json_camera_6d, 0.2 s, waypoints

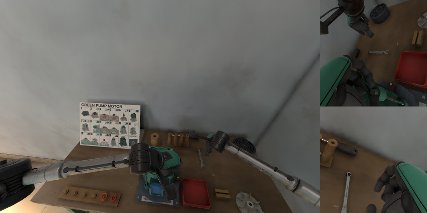R 254 233 629, 0 82 57, 44 -51 74, 12, tips 17 28 106, 17 66 108, 6 43 74, -10 40 66, -21 39 60. L 40 264 464, 1 82 58, -78 37 -51, 5, tips 17 -33 106, 20 -61 108, 7 -44 76, -10 -41 68, -21 -40 61. Base. Camera 693, 0 -82 -57
{"right": {"position": [0.254, 0.233, 0.629], "rotation": [-0.896, -0.250, 0.367, 0.444, -0.511, 0.736], "gripper": 0.012, "thumb": [0.017, 0.028, 0.106], "index": [0.017, 0.066, 0.108], "middle": [0.006, 0.043, 0.074], "ring": [-0.010, 0.040, 0.066], "little": [-0.021, 0.039, 0.060]}, "left": {"position": [0.040, 0.264, 0.464], "rotation": [0.626, 0.445, -0.640, -0.780, 0.366, -0.509], "gripper": 0.005, "thumb": [0.017, -0.033, 0.106], "index": [0.020, -0.061, 0.108], "middle": [0.007, -0.044, 0.076], "ring": [-0.010, -0.041, 0.068], "little": [-0.021, -0.040, 0.061]}, "base": [0.000, 0.000, 0.000]}

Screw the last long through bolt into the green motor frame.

{"right": {"position": [0.254, 0.233, 0.629], "rotation": [-0.896, -0.250, 0.367, 0.444, -0.511, 0.736], "gripper": 0.012, "thumb": [0.016, 0.028, 0.106], "index": [0.017, 0.066, 0.108], "middle": [0.006, 0.043, 0.074], "ring": [-0.010, 0.040, 0.066], "little": [-0.021, 0.039, 0.060]}, "left": {"position": [0.040, 0.264, 0.464], "rotation": [0.626, 0.444, -0.641, -0.780, 0.366, -0.508], "gripper": 0.000, "thumb": [0.019, -0.040, 0.104], "index": [0.019, -0.053, 0.106], "middle": [0.007, -0.044, 0.076], "ring": [-0.010, -0.041, 0.067], "little": [-0.021, -0.040, 0.061]}, "base": [0.000, 0.000, 0.000]}
